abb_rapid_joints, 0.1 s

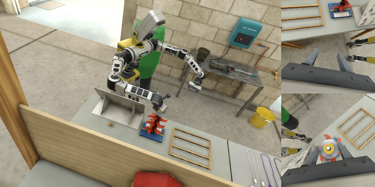R joints 93 57 -92 78 -57 75 -66, 519 -257 293, 7 57 -82, 99 -12 0, 60. L joints 87 32 -97 59 -59 70 -71, 576 145 219, -1 -50 -87, -100 1 0, 60. Torso joints 470. Base. Camera 812 -1104 1169, -37 65 -66, 76 62 18
T_ROB_R: MoveAbsJ [92.7,57.0,-92.0,78.4,-57.2,74.7,-65.8], vmax, fine, tool0;
T_ROB_R: g_MoveTo 59.9;
T_ROB_L: MoveAbsJ [87.3,31.5,-96.6,58.6,-59.3,70.1,-70.5], vmax, fine, tool0;
T_ROB_L: g_MoveTo 60.4;
Set_torso [469.9];
Set_base [0.0,0.0,0.0];

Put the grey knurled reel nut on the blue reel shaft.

T_ROB_R: MoveAbsJ [92.8,57.3,-91.9,78.1,-57.1,75.2,-66.3], vmax, fine, tool0;
Set_base [-0.1,0.0,0.0];
